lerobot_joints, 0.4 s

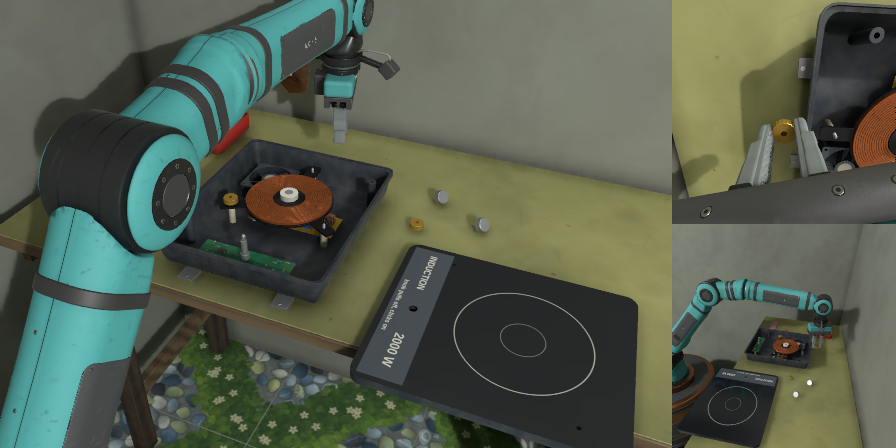R joints -22 33 61 0 85 -106, 907 349 87, 1 0 -100, -78 -63 -1, 23. Base. Camera 175 -365 639, 57 56 -59, 71 -70 1
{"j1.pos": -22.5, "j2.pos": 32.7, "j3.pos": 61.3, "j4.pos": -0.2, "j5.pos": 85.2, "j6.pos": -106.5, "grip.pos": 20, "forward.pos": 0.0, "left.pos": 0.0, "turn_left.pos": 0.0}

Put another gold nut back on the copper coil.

{"j1.pos": -23.5, "j2.pos": 28.1, "j3.pos": 68.9, "j4.pos": -0.1, "j5.pos": 82.9, "j6.pos": -146.7, "grip.pos": 0, "forward.pos": 0.0, "left.pos": 0.0, "turn_left.pos": 0.0}
